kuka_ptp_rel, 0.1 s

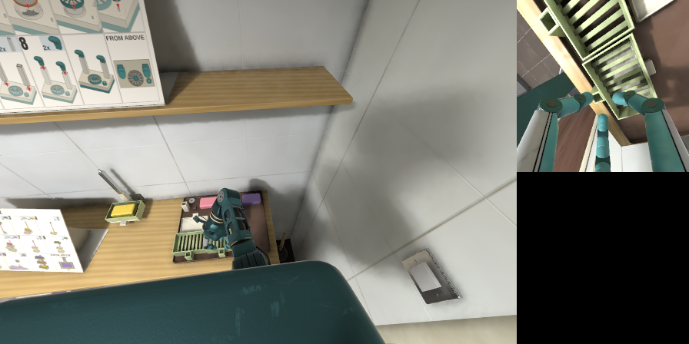R joints -103 31 61 43 -109 84, -85 382 888, 0 -17 -98, 87 48 -9, 35, tips 0 -26 153, 23 13 152, -22 13 152. Torso joints 778. Base. Head 83 49. Camera 39 78 1671, 8 65 -75, 99 -12 0

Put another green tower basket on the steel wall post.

PTP_REL {A1 -0.05, A2 0.05, A3 -0.16, A4 -0.02, A5 0.10, A6 -0.03}
GRIP(35.5)
